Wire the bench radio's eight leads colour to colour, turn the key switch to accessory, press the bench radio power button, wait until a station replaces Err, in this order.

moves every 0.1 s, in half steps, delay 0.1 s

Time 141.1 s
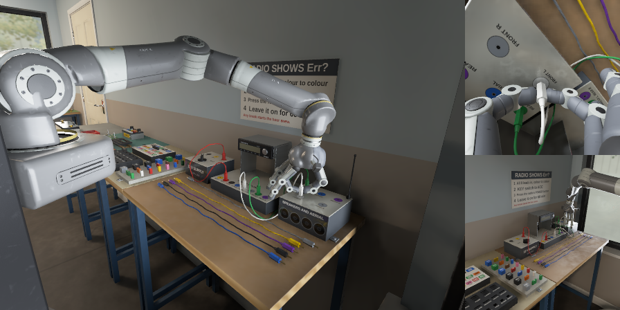C517 R559590444493599511400493503006t500482657i530596676m500512659r470596675e472486443

R498532499
R497528500
R497528500499500502500
hold
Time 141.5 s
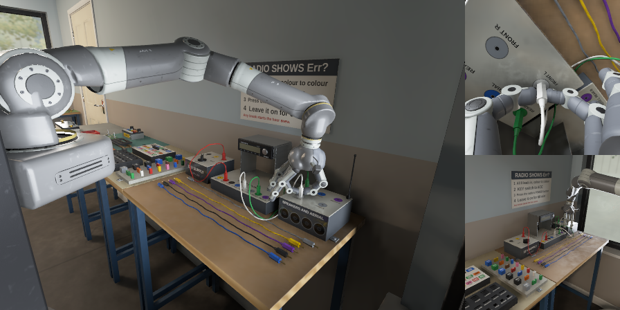C517 R559591444494599511400494503007t500482656i530595676m500512659r470595676e472486443

hold
R497520500t500510495m500483491
R497512500t500501500m500499500
R497504500t500499500m500501500
R497492500t500497500m500502500
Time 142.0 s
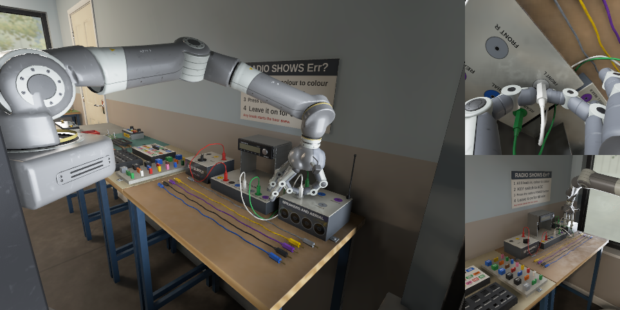C517 R559591444493599511400493503008t500482656i530595676m500513659r470595676e471486443

R497480498t500496500m500503500
R496466495t500492500i500508496m500510500r500509496
R494448488t500482502i500517491m500518501r500516492
R491432483t500480508i500517490m500524510r500517491
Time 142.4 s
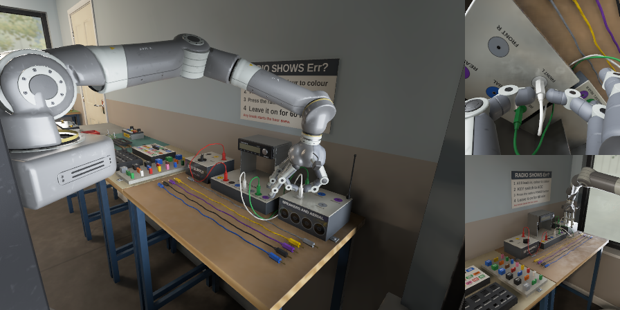C517 R558585443493599511400493503020t500476656i530599674m500519659r470599674e470481443

R484418475t500481514i500516489m500519512r500516489e477448500
R477408470500498500500t500489511i500514490m500512510r500514489e472444501
R461416475500496500500i500511492r500511491
R439436484497492500500t500499502r500507494
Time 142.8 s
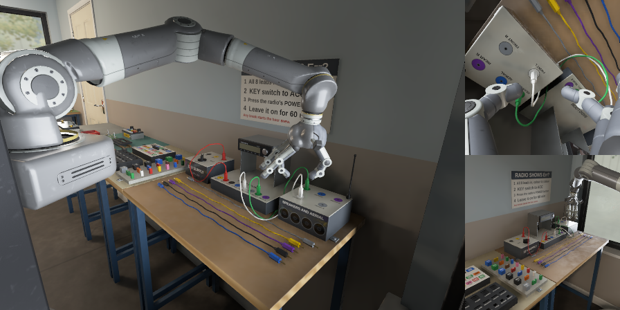C517 R555569438494599511400493502062t500456668i530618663m500541670r470617663e466472443

R414464497497486500500i500502498r500504497
R393484511498480499500i500501499
R383496518497478498500i500503497
R380502519496480499500e390478534
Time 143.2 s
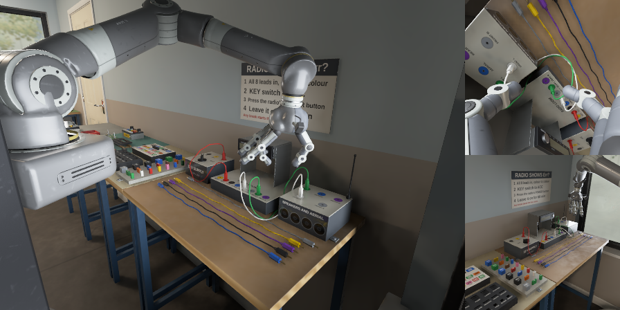C517 R534559438494599510401495490065t500454671i530622660m500542672r470625657e443458450

R384510527496480499500e391488530
R389516536496480499500e393492521
R392524546496482499500e397496517
R394528553498482499500e400500512
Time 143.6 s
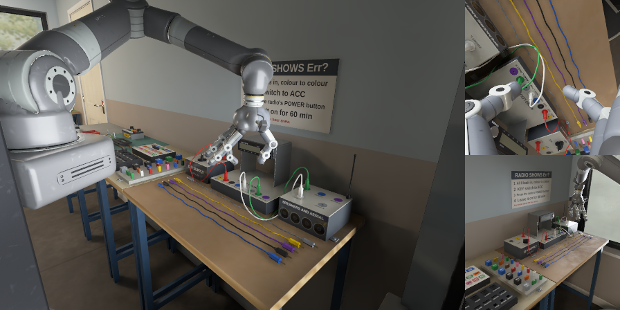C517 R511561443495600507403497477064t500455670i530622659m500542672r470625657e424456454

R398530558498482499500e402504506
R398532558498482499500e404508500
R398532558498482499500e405508495
R399530556498484499500e409508491
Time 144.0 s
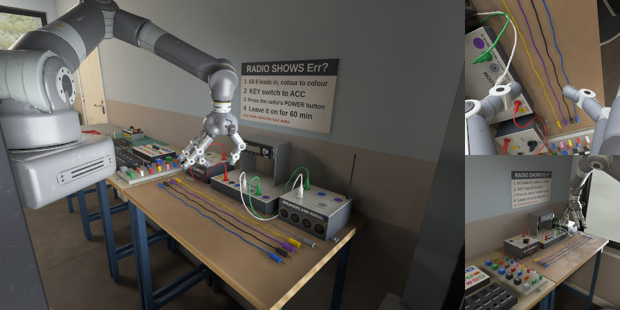C517 R485569457496600505408498462064t500455670i530622659m500542672r470625657e396457455

R398530558498484499500e413508486
R397530555498482499500e416510481
R399530556498482499500e420512479
R398530558498482499500e425514476
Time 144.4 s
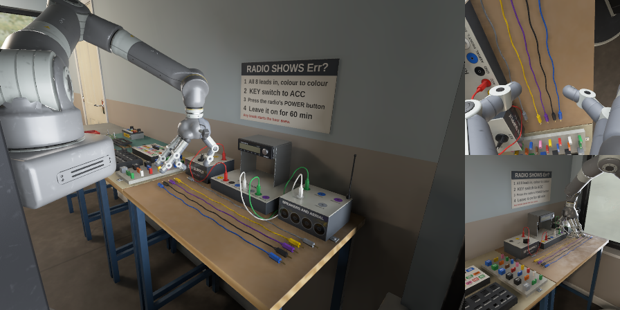C517 R462575470498600503413499450064t500455670i530622659m500542672r470625657e376460452

R398530558498482499500e429514474
R399532556498482499500e435518476
R402534556498484499500e443522479
R407540559500486500500e452528484
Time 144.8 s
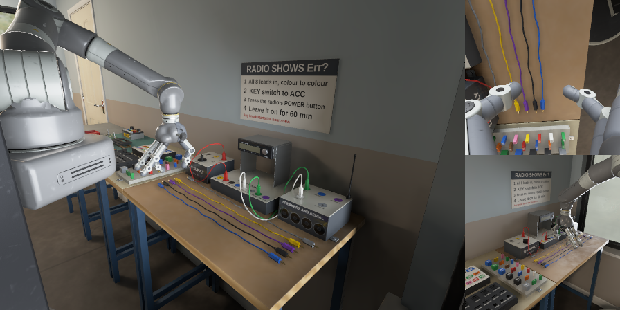C517 R440582482499600501421500439064t500455670i530622659m500542672r470625657e361464446

R420554562500488500500
R433564562500490500500
R450564555500492500500
R464554543
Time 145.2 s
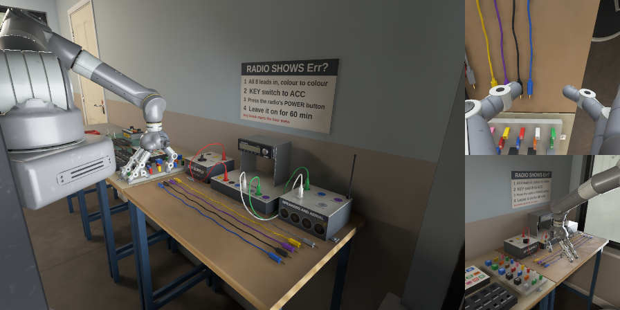C517 R423595496500600499427500432064t500455670i530622659m500542672r470625657e356474447

R482530524503498500500
hold
hold
hold
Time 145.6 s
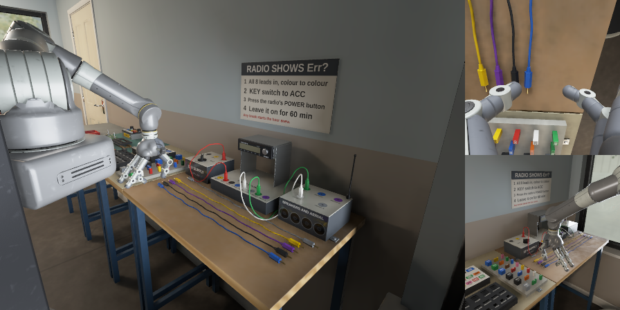C517 R419601500500600500428500431064t500455670i530622659m500542672r470625657e355477447

hold
hold
R501500498
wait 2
Re497508500
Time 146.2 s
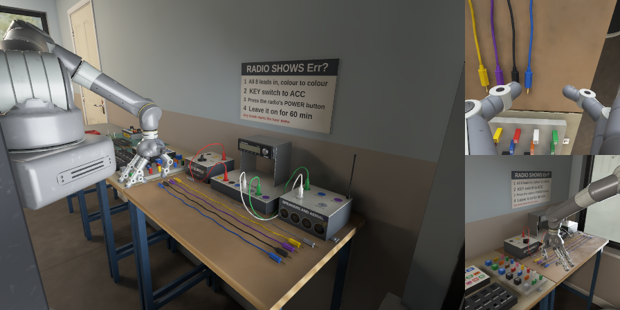C517 R419600500500600501428501431064t500455670i530622659m500542672r470625657e355477447

Re487522497
Re478538496
R500500500e470552493
Re473554492
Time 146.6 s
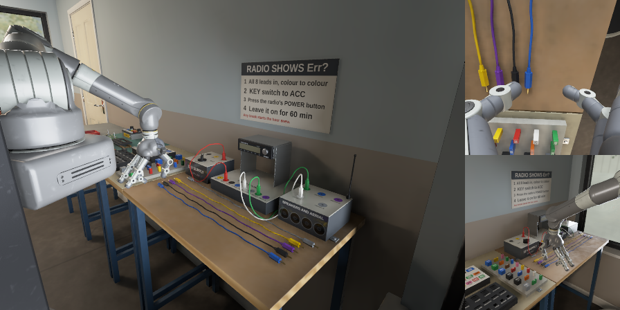C517 R419600500500600500427500431064t500455670i530622659m500542672r470625657e351484446

Re476554492
Re479552491
Re482554491
Re486548492
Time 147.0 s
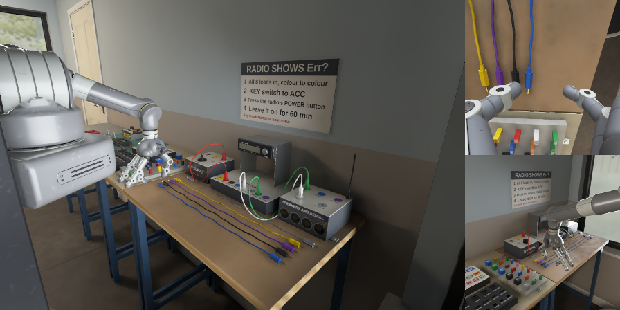C517 R419600500500600500427501431064t500455670i530622659m500542672r470625657e347493445

Re492528494
hold
hold
hold
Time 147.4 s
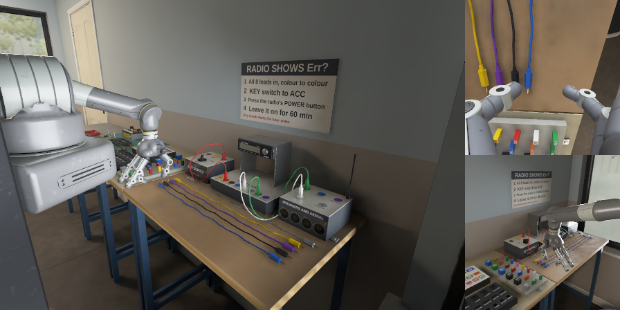C517 R419601500500600500428501431064t500455670i530622659m500542672r470625657e345500443

hold
R485512513499504502500
R471526528499508502500
R472532527500508500500
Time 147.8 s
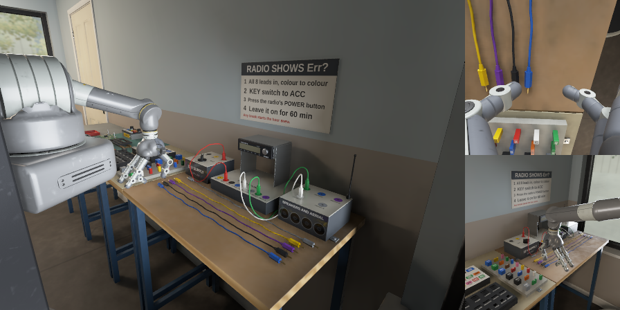C517 R417602502500600500426500433064t500455670i530622659m500542672r470625657e345501444

R481530518500506500500
R490526507500504500500
R496522499
R494512491500496500500
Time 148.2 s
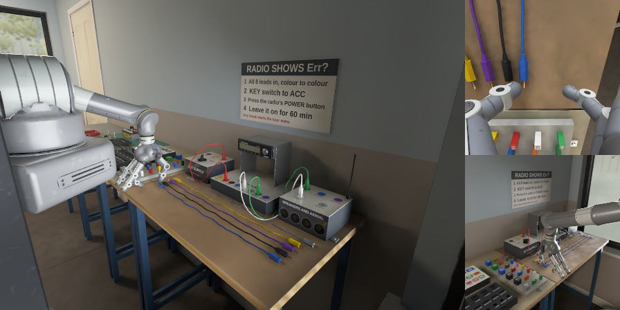C517 R413609506500600499423500436064t500455670i530622659m500542672r470625657e345504444

R491502483500492500500
R488500476500490500500
R490500477500490500500t500501500
R497498490
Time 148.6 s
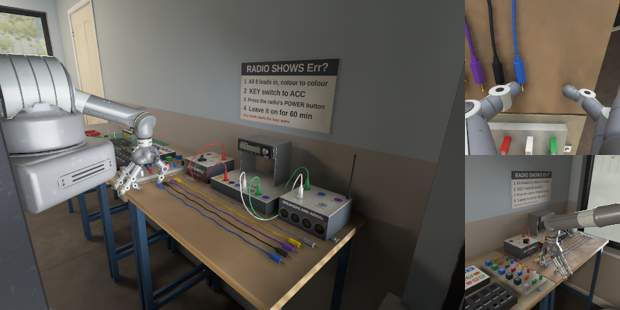C517 R412609502500600500427500432064t500455670i530622659m500542672r470625657e343503442

R505496504
hold
R503498502
hold
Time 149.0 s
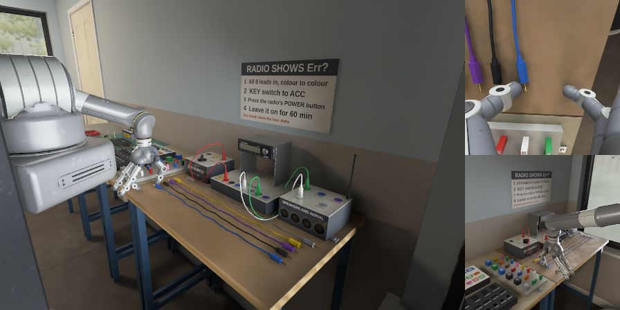C517 R412609502500600500428500430064t500455670i530622659m500542672r470625657e343503442

hold
R501486498500498500500
R506472495500496500500
R522478484500486500500
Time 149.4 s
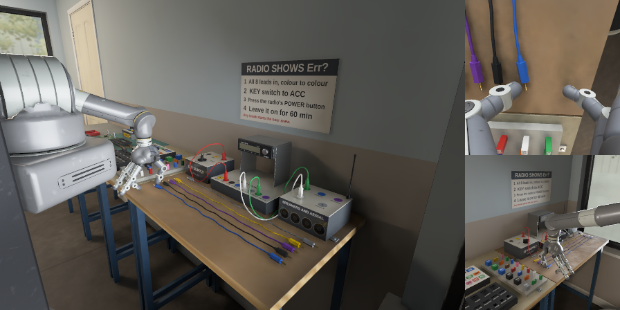C517 R412607502500600500429500430064t500455670i530622659m500542672r470625657e342501441

R537494475500478500500
R533510477500482500500
R521520486500488500500
R509522492500494500500
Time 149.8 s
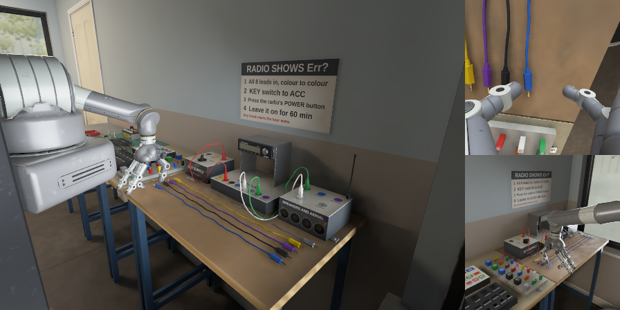C517 R418606498500600500438500422064t500455670i530622659m500542672r470625657e344502442

R502518494500498500500
R494510488500496500500
R489502481500492500500
R487500477500490500500
